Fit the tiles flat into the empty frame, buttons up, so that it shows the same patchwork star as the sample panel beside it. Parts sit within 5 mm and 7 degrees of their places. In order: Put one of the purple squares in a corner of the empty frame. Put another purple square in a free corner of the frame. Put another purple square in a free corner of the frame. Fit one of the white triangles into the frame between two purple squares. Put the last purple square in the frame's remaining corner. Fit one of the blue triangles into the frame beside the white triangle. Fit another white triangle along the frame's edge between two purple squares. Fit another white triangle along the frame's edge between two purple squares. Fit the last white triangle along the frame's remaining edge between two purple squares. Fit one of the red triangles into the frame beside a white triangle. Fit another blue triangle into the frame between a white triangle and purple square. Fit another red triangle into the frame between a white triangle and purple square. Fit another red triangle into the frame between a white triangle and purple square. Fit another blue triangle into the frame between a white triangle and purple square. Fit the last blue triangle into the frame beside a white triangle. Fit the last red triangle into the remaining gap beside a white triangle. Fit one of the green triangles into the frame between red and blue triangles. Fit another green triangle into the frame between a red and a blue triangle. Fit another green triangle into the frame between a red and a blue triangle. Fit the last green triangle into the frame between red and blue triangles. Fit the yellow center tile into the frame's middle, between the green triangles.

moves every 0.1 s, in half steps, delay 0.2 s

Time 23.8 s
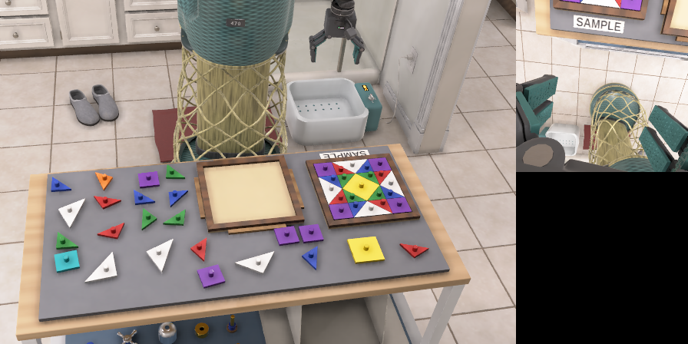C544 R572761644500600500400500498112e454685622

hold
B504500502
B514500507
B527500513
B540501519
B550501524
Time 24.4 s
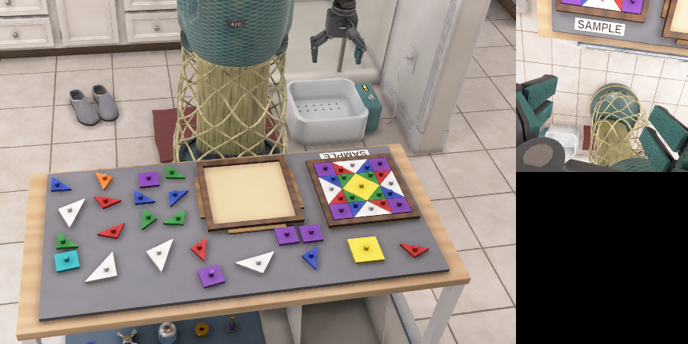C544 R574760640500600499400500496112e457685616

B556501526
R502500500 B559501528
B559502529
B555501527
